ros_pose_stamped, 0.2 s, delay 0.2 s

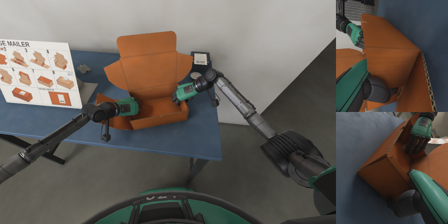R 541 -119 20, 31 4 -95, -13 99 0, 4, tips 15 41 121, 21 60 124, 4 61 124, -13 62 120, -27 62 109. L 520 122 23, 67 3 -74, -5 100 0, 0, tips 16 -42 123, 22 -55 125, 5 -52 125, -13 -50 120, -27 -50 109. Base. Head -5 50. Camera 104 -8 550, 59 -6 -81, -9 -100 0
right_pose: {position: {x: 0.5415, y: -0.1195, z: 0.0198}, orientation: {x: -0.062, y: 0.985, z: 0.008, w: 0.160}}
right_gripper: {position: 0.0041}
right_thumb: {thumb_x: 0.0149, thumb_y: 0.0412, thumb_z: 0.1214}
right_index: {index_x: 0.0209, index_y: 0.0599, index_z: 0.1239}
right_middle: {middle_x: 0.0038, middle_y: 0.0608, middle_z: 0.1241}
right_ring: {ring_x: -0.0125, ring_y: 0.0617, ring_z: 0.1204}
right_little: {little_x: -0.0275, little_y: 0.0616, little_z: 0.1094}
left_pose: {position: {x: 0.5196, y: 0.1222, z: 0.0231}, orientation: {x: -0.025, y: 0.932, z: 0.008, w: 0.361}}
left_gripper: {position: 0.0000}
left_thumb: {thumb_x: 0.0165, thumb_y: -0.0419, thumb_z: 0.1230}
left_index: {index_x: 0.0221, index_y: -0.0546, index_z: 0.1253}
left_middle: {middle_x: 0.0051, middle_y: -0.0522, middle_z: 0.1249}
left_ring: {ring_x: -0.0125, ring_y: -0.0502, ring_z: 0.1205}
left_little: {little_x: -0.0268, little_y: -0.0503, little_z: 0.1092}
base: {forward: 0.0000, left: 0.0000, turn_left: 0.000}
head: {pan: -0.088, tilt: 0.874}

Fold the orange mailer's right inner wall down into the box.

right_pose: {position: {x: 0.5405, y: -0.1187, z: 0.0231}, orientation: {x: -0.063, y: 0.985, z: 0.010, w: 0.159}}
right_gripper: {position: 0.0000}
right_thumb: {thumb_x: 0.0198, thumb_y: 0.0680, thumb_z: 0.1076}
right_index: {index_x: 0.0202, index_y: 0.0461, index_z: 0.1184}
right_middle: {middle_x: 0.0048, middle_y: 0.0538, middle_z: 0.1210}
right_ring: {ring_x: -0.0120, ring_y: 0.0591, ring_z: 0.1200}
right_little: {little_x: -0.0275, little_y: 0.0614, little_z: 0.1094}
left_pose: {position: {x: 0.5190, y: 0.1253, z: 0.0115}, orientation: {x: -0.023, y: 0.925, z: 0.009, w: 0.379}}
left_thumb: {thumb_x: 0.0196, thumb_y: -0.0749, thumb_z: 0.1044}
left_index: {index_x: 0.0194, index_y: -0.0351, index_z: 0.1159}
left_middle: {middle_x: 0.0043, middle_y: -0.0440, middle_z: 0.1208}
left_ring: {ring_x: -0.0120, ring_y: -0.0479, ring_z: 0.1195}
left_little: {little_x: -0.0267, little_y: -0.0501, little_z: 0.1091}
base: {forward: 0.0000, left: 0.0001, turn_left: 0.000}
head: {pan: -0.086, tilt: 0.874}
